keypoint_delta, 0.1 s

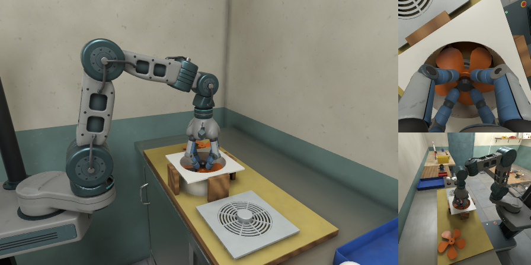R 16 372 737, 0 100 0, -66 0 75, 35, tips 0 -27 157, 27 0 157, 0 27 157, -27 0 158. Base. Camera 473, 0 34 94, 100 -1 0

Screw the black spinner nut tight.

R500500500516500524484500476t500500500i500500500m500500500r500500500
